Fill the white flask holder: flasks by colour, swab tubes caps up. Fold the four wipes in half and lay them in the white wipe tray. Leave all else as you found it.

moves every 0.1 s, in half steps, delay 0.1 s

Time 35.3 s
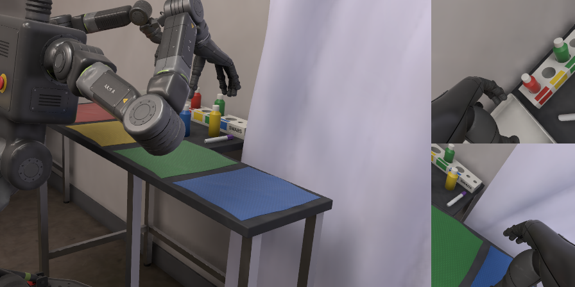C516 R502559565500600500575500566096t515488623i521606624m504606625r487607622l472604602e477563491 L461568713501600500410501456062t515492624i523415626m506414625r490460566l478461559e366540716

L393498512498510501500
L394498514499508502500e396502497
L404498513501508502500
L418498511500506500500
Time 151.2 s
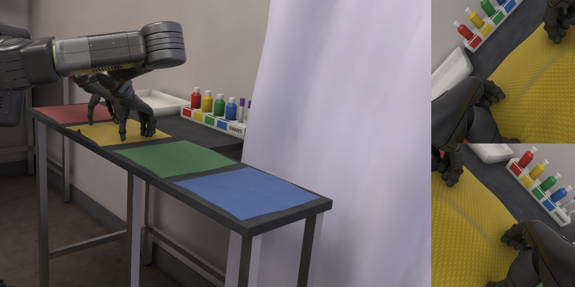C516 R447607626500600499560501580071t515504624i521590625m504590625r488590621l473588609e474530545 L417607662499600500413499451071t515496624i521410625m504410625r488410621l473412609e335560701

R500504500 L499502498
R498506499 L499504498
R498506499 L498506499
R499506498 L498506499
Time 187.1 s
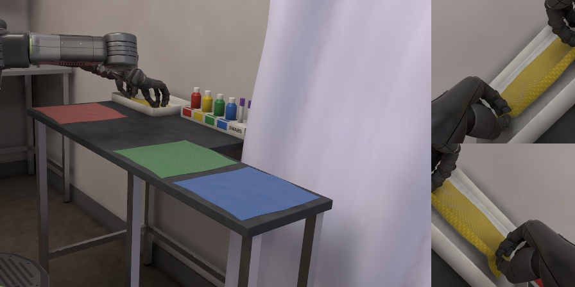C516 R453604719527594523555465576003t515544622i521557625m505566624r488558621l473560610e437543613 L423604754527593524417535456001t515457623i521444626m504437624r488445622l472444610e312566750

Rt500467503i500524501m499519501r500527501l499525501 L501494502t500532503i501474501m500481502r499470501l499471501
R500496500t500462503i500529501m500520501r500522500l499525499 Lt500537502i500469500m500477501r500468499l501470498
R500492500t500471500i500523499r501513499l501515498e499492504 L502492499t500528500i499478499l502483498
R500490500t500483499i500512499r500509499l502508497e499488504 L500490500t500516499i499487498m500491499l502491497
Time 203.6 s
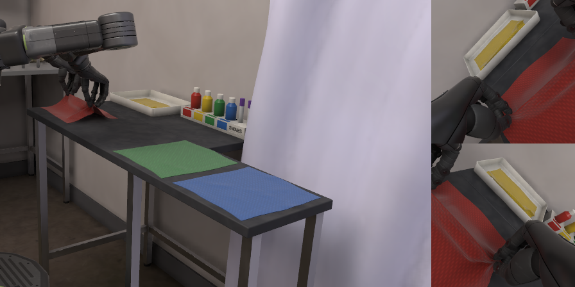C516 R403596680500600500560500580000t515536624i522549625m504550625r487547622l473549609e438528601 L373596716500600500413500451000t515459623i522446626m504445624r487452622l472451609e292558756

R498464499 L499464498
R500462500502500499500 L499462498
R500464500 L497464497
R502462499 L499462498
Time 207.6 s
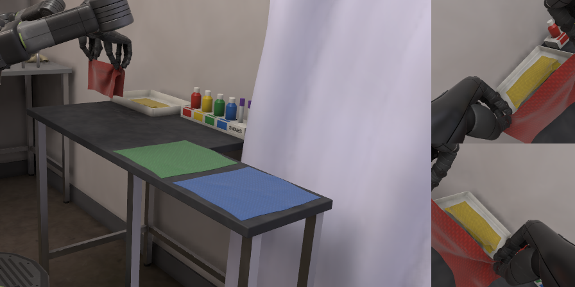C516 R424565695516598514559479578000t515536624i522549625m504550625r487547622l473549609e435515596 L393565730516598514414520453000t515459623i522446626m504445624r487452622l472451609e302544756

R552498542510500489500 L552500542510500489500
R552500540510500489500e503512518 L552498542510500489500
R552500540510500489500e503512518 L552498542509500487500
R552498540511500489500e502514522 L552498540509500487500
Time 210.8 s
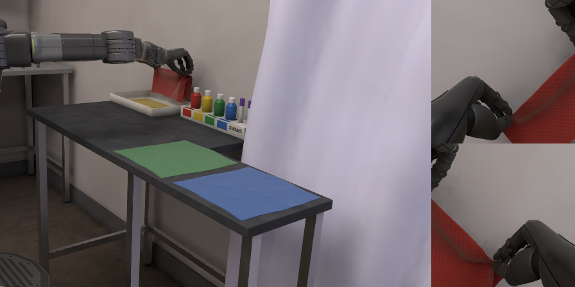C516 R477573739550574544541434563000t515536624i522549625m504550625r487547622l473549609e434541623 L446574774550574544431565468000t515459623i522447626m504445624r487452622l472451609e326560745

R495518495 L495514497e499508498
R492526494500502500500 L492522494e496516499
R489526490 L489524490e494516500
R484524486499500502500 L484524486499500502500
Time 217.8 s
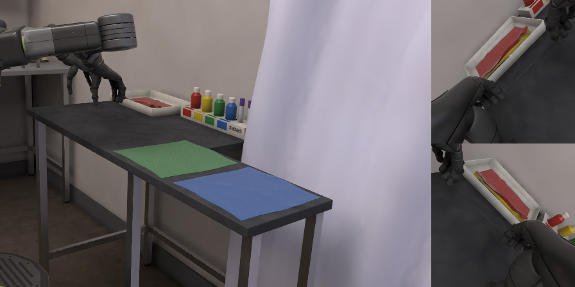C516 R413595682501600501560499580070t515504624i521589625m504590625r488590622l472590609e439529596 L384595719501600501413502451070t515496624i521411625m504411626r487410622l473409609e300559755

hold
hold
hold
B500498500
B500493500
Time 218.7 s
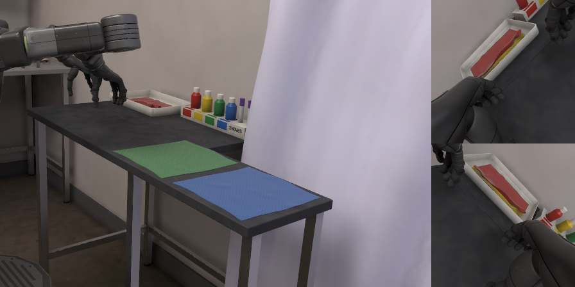C516 R416595676500600500561500580070t515504624i521589625m504590625r488590622l472590609e442529591 L387595713501600500413501452070t515496624i521411625m504411626r487410622l473409609e303559751

B498458500
B497451501
B496446501
L499498496 B496442500
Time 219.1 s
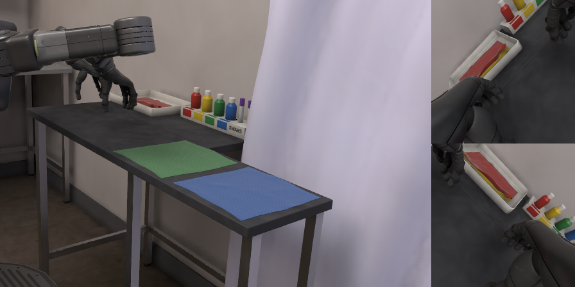C516 R428595661500600500560500580070t515504624i521589625m504590625r488590622l472590609e453529577 L399595697501600500413500451070t515496624i521411625m504411626r487410622l473409609e314559736

B496438500
B496434500
B496432500
B496431500
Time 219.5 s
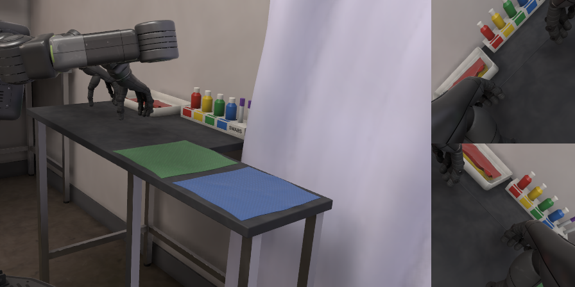C516 R445595639500600501560499580070t515504624i521589625m504590625r488590622l472590609e469529556 L415595675501600500413501451070t515496624i521411625m504411626r487410622l473409609e330559715

B496430501
R498498499 B496429501
B496432500
B495433500
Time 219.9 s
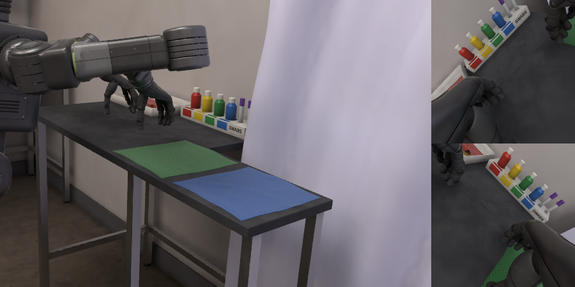C516 R464595614500600501560499580070t515504624i521589625m504590625r488590622l472590609e488529532 L434595651500600500413500451070t515496624i521411625m504411626r487410622l473409609e348559691

B496436500
B496440500
B497444500
B497447501
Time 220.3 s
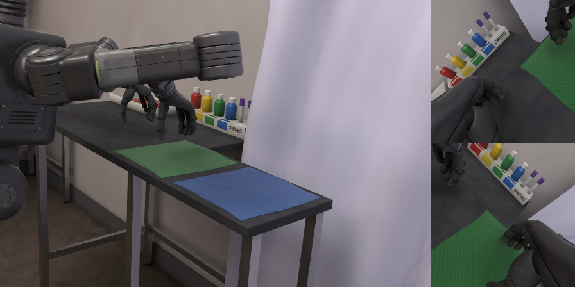C516 R480595592500600501560499580070t515504624i521589625m504590625r488590622l472590609e505529509 L451595629500600500413500451070t515496624i521411625m504411626r488410622l473409609e365559668

B497454501
B497460500
B498466500
B499474500
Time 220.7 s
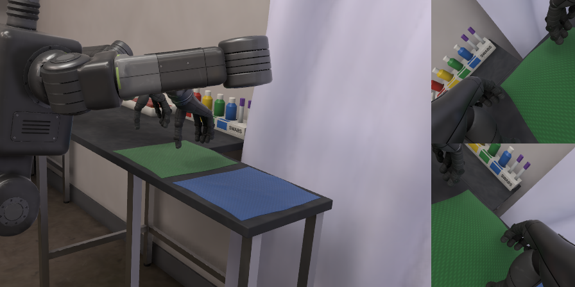C516 R492595577500600501560499580070t515504624i521589625m504590625r488590622l472590609e518529493 L463595613500600500413501451070t515496624i521411625m504411626r488410622l473409609e378559652

B499481500
B499488500
hold
hold
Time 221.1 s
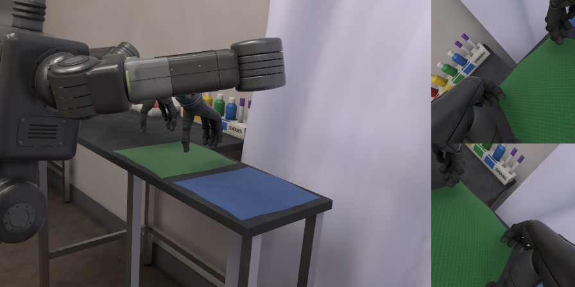C516 R497595571500600501560499580070t515504624i521589625m504590625r488590622l472590609e523529486 L467595608500600500413500451070t515496624i521411625m504411626r488410622l473409609e383559645

hold
hold
hold
R501502496 L501502496
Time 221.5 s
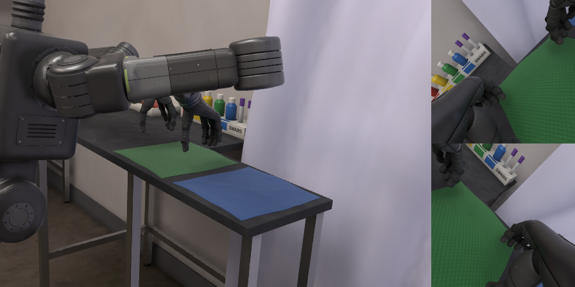C516 R496595572500600501560499580070t515504624i521589625m504590625r488590622l472590609e523529486 L467595608500600500413500451070t515496624i521411625m504411626r487410622l473409609e383559645

R501506496 L501506496
R500516494 L500516494
R502522491 L502522491
R503526489 L504526491
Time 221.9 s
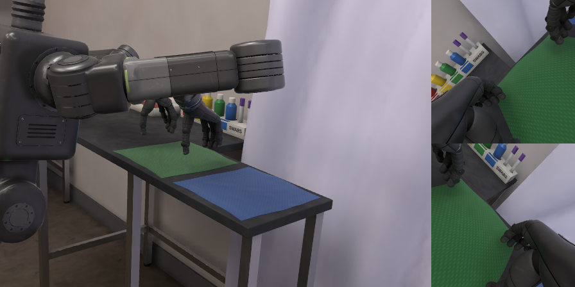C516 R497597571500600501560499580070t515504624i521589625m504590625r488590622l472590609e524530486 L467598607500600500413500451070t515496624i521411625m504411626r488410622l473409609e384560644

R504526491 L504524493
R502528493 L502526493
R501526498 L501526496
R499520498 L499522498
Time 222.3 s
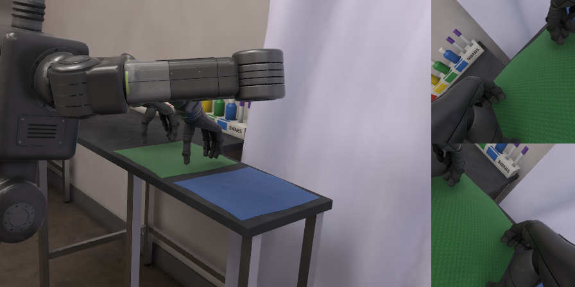C516 R498603570500600501560500580070t515504624i521589625m504590625r488590622l472590609e524534485 L468603606500600500413500451070t515496624i521411625m504411626r488410622l473409609e385563644

R498512499 L498512501
L498504501
hold
R500498500
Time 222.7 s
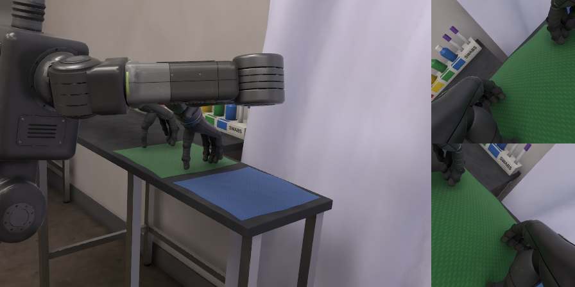C516 R498606569500600501560499580070t515504624i521589625m504590625r488590622l472590609e525537485 L468606606500600500413501451070t515496624i521411625m504411626r487410622l473409609e384565643

hold
hold
R498500499
R498502499 L498502499
R498504499 L498504499
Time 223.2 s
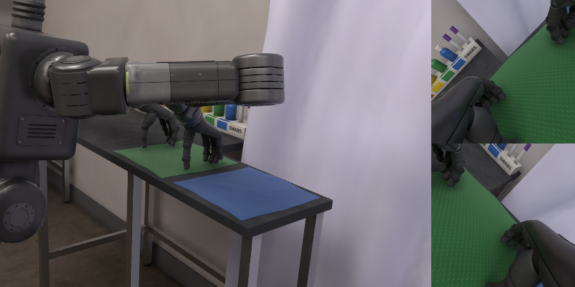C516 R498606570500600501560499580070t515504624i521589625m504590625r488590622l472590609e525537485 L468606606500600500413500451070t515496624i521411625m504411626r487410622l473409609e384565643

R499504498 L499506498
R499506498 L499506498
R499506498 L499506498
R498506499 L498506499
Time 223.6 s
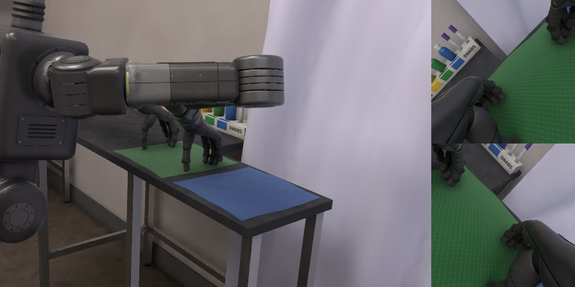C516 R498607570500600501560499580070t515504624i521589625m504590625r488590622l472590609e525538485 L468607606501600500413501451070t515496624i521411625m504411625r487410622l473409609e384566643

Lm501499500
hold
hold
hold
hold
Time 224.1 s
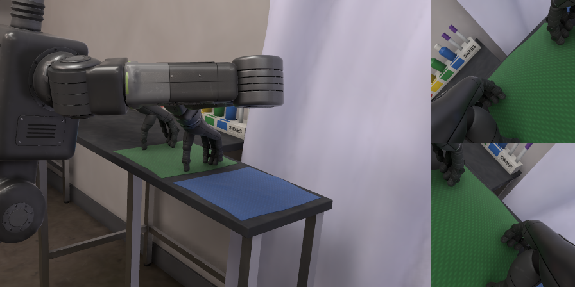C516 R498607570500600501560499580070t515504624i521589625m504589625r488590622l472590609e525538485 L468607606501600500413501451070t515496624i521411625m504411625r487410622l473409609e384566643

Rt500507500i500494500m500494500r500495500l500495500 Lt500494500i500505500m500506500r500505500l500506501
R499504498498500501500t500513500i500488500m500489500r500489500l500489500 Lt500488500i500511500m500511500r500511500l500511501
Ri500488500m500488500r500489500 Li500512500m500512500r500512500l500511500
Rt500513500i500488500m500501500r500488500 L498504499t500493500i500512500m501500500r500512500
Rt500511500i500488500r500488500l500494499 L498504499t500502500i500512500m500497500r500512500l499506499
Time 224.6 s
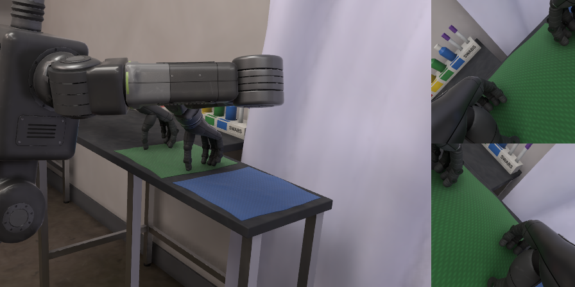C516 R498607570500600500560500580055t515512624i521580625m504582625r488579622l473579609e525538485 L468607606501600500413501451058t515492624i521421626m504417625r488421622l473421610e384566643

Rt500511500i500488500m500506500r500489500l500494500 Li500512500r500511500l500510500
Rt501501500i499498499m500495500r500501500l500499500 Lt500495500i500503499m500504500r500499500l500501500
R497506497t501507499i499495499m500490500r500503500l500499500 Lt501487500i500504499m500507500
Rt501512498i499491498m500488500r500502500 Lt501482499i500506498m500508499
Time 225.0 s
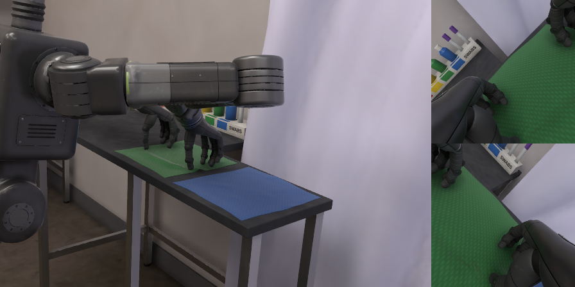C516 R498607570500600500560500580048t514518625i521575626m504585625r488571622l473575609e525538485 L469607606501600500413501451058t515493624i521424626m504415625r487429622l473427609e384566643

Rt502512498l500498500 Lt501483499i500507499m500506500r500499500l500499500
Rt502512498i500491499m500493499r500497499l500497500 Lt501483498i500506499m500506499r500503500l500502500
Rt501509498i500493499m500492499r500496500l500495500 Lt501485498i500506499m500506500r500505500l500505500
Ri500495499r500495500l500495500 Lt501487498i500506499m500507499r500506500l500506500
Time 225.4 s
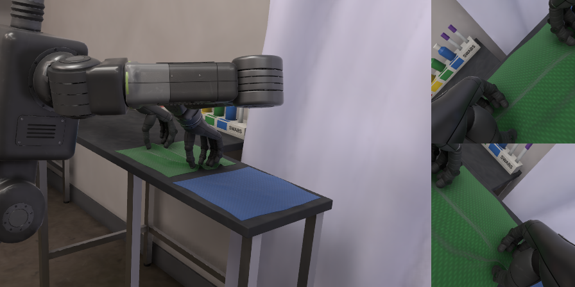C516 R498607570500600500560499580027t516530622i521566624m504578625r488571622l472573609e525538486 L468607606500600500413500451038t515480624i521432624m504422625r488427622l472425609e384566643

Rt500504499i500496499m500492499l500496500 Li500505500m500507500r500505500l500505500
Rt500503500i500497500r500497500l500497500 Lt501493499i500505500m500507500r500505500l500505500
Rm500493500r500498500 Lt500495499i500504500m500507500r500504500l500504500
Rt500503500i500498500m500494500r500497500l500497500 Lt500495499i499504499m500508499r500504500l500504500
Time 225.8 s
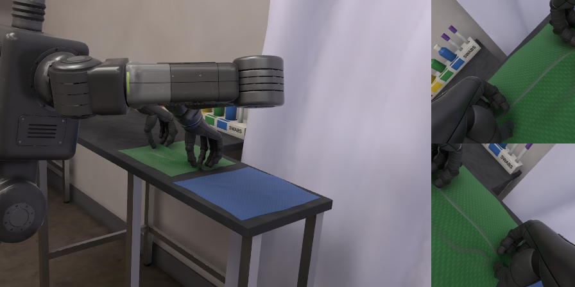C516 R498608570500600500560500580018t516535622i521561624m504573624r488566622l472568609e525538486 L469607606501600501413501451022t516469622i521438624m504425625r488433622l472432609e384566643

Rt500503500i500497500m500493500r500497500l500497500 Li499504499m500508499r500504500l500504500
Rt500503499m500493499r500497500l500497500 Lt499508503i500495502m500499501r500498500l500498500
Rt500501500i500498500m500493499r500497500l500497500 Lt499504502i500497501m500500501r500501500l501500500
Rt499499500r500497500l500497500 Lt499507503i501495502m500499501r500497500l500497500
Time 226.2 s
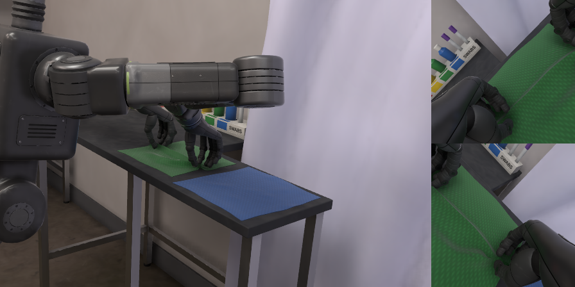C516 R498608570501600500560499580012t517538621i521559624m504570625r488563622l472564609e525538486 L469608606501600501413501451019t516468623i521439624m504429625r488436622l472434609e384566643

Rt499496502i500501501m500496500 Lt500499500i500501500m500502500r500503500l500503500
Rt499495502r500498500 Lt500494499i500504500m500503500
Rt499494502i500502501l500499500 Lt500495499r500504500l500504500
Rr500498500l500499500 Lt500498500i500502500
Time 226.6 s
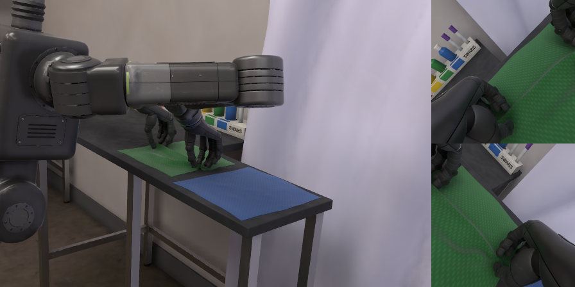C516 R498607570500600500560499580015t516534623i521559625m504569625r488560622l472562609e525538486 L469607606501600500413501451018t515467623i521439625m504429625r487438622l472436609e384566643

Li500502499r500502500l500502500
Rl500499500 Lt500505501i500499500m500501500r500499500l500499500
Rt500502500i500498500m500496500 Lt500499501i500504500m500505500r500506500l500505500
Rt501507498i500496499m500494499 Lm500505500l500505500
Rt501510497i500494498m500493499 Ll500506500
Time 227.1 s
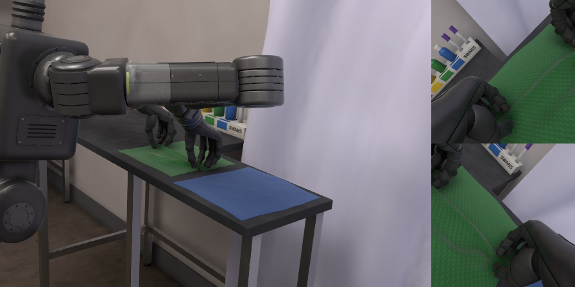C516 R498607570500600500560499580015t515534623i521559625m504568625r488558622l472560609e525538486 L469607606501600501413501451016t515467624i521440625m504430625r487441622l472439609e384566643

R497506495i500495498r500499500l500499500 Lt500496500i500506500m500500499r500506500l500506500
Rm500494499 Lt500495500r500506500l500506500
Rm500494499 Li500506500m500499500r500506500l501506500
Ri500497499 Lt500495500i500501499r500505499l501505500
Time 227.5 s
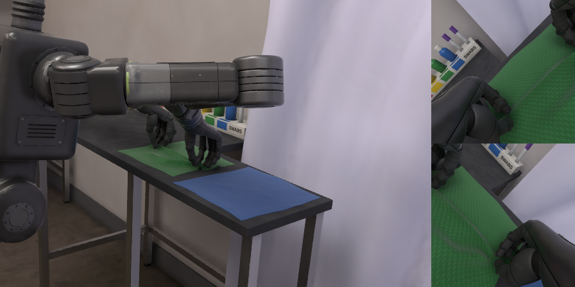C516 R498607570501600500560499580007t516539622i521556624m504566625r488557622l472560609e525538486 L469607606501600501413501451012t515464625i521443626m504431625r487449622l472447610e384566643

Rt500505499l501499500 Lt500493500
Rr500499500 L496504499t500492499
Lt500494498i500506499m500501500r500492500l500494500
Ri500496499m500494498l500499500 Lt501490496i500509498m500503499l500492500
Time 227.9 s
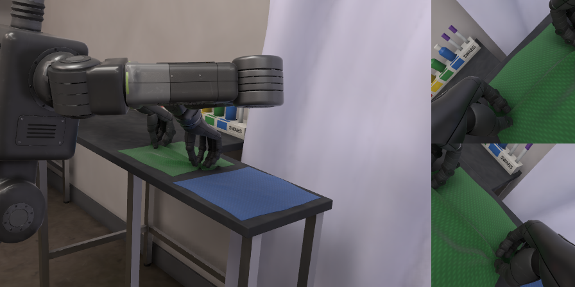C516 R498607570501600500560499580006t516540622i521556624m504565625r488557622l473559609e525538486 L468607606501600500413501451009t515461626i521443626m504430625r487453621l473451610e384566643

Rt500505498m500494499r500499500 Lt501485494i499511497m500504499
Lt501484494i499511496m500504499r500498500
Ri499495499
Rl500499500
Rt500506498
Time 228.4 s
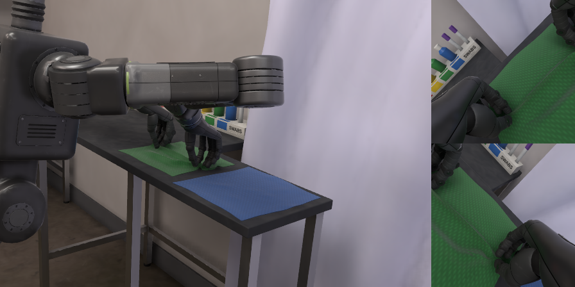C516 R498607570501600500560499580005t516540622i521556624m504564625r488555622l473558609e525538486 L468607606501600500413501451004t516459624i522445626m504435624r487445621l473443610e384566643

Ri500495498m501494498r500499500
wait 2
Rm500495499
hold
R497502497
L497500497
R499496496 L497496497
R499492496t500507498l500499500 L498490499l500501500
R497488497 L498484501
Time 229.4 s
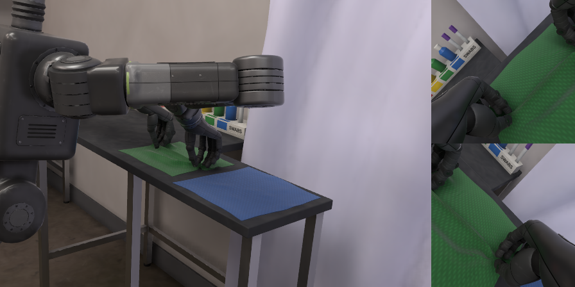C516 R498607570500600500560500580004t516540622i521555624m504562625r488554622l472557609e525537486 L468607606501600500413501451004t516459624i522445626m504435624r487445621l473443610e384566643

R498484499i500495499m500497499 L498482501
R499482498r500499500 L498484499
R499482498t500506498i499494499l500499500 L498484499
R498482499t501507498m500499500 L499482498
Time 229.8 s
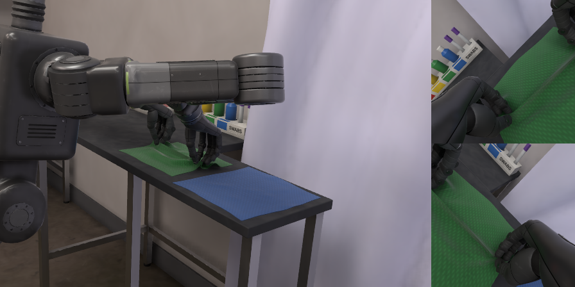C516 R498605570500600500560500580000t516541622i521555625m504558624r488554622l472556609e525536485 L468604606500600500413501451004t515459624i522445626m504435624r487445621l472444610e384565643

R498484501i499493498m500498500r500499500l500499500 L500482500
R500486500t501507498r500499500l500499500 L500484500
R500486500m500498500r500498500l500498500 L498488499
Rt501508497i500492497 L498490499
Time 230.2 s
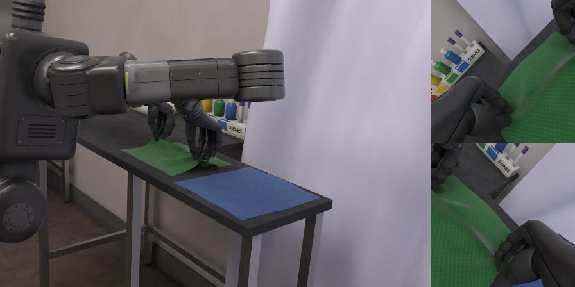C516 R498602570500600500560500580000t515542622i521555625m504556624r488553622l472555609e524535484 L468601606501600500413501451003t515458624i522445626m504435624r487445621l472444610e385563644

R498494499
L500496500
hold
R499498498m500499500
